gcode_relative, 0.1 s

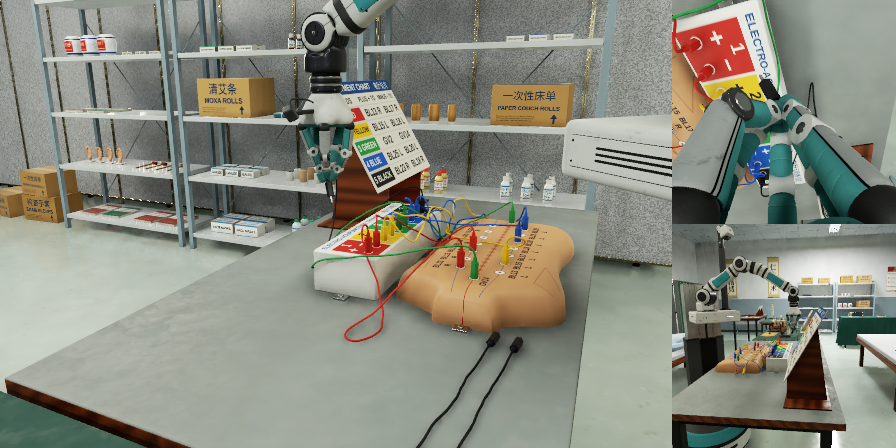R 526 447 208, 0 0 -100, 93 -37 -1, 0, tips 0 -8 142, 7 -5 151, 3 2 149, -6 2 150, -8 -6 148. Base. Camera -458 756 395, 91 -30 -27, -32 -95 -1

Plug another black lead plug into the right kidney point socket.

G91 G1 X8.6 Y-24.5 Z1.2 A0.4 B0.2 C2.9 S20.6
M100 (thumb) 0.0 -17.5 14.0
M100 (index) 28.2 -8.9 32.1
M100 (middle) 17.3 24.5 32.3
M100 (ring) -17.7 25.1 32.1
M100 (little) -24.8 -8.6 28.8
